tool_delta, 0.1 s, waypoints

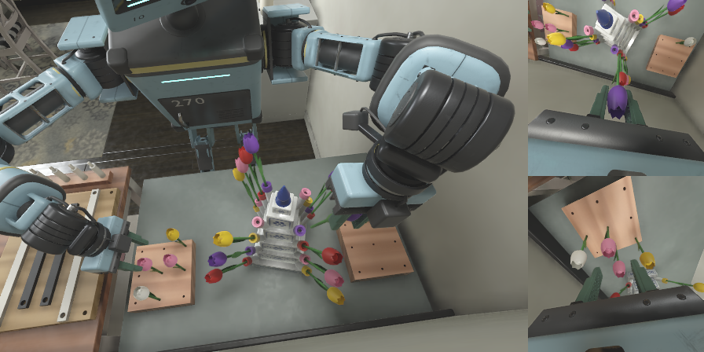R -327 621 165, 27 96 2, 0 -3 100, 52. L 115 375 149, -17 99 -4, 98 17 12, 27. Base. Camera 853, -3 85 53, 100 3 0

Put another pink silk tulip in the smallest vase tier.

R520499528504504504500 L506490510501501501499 B500500500
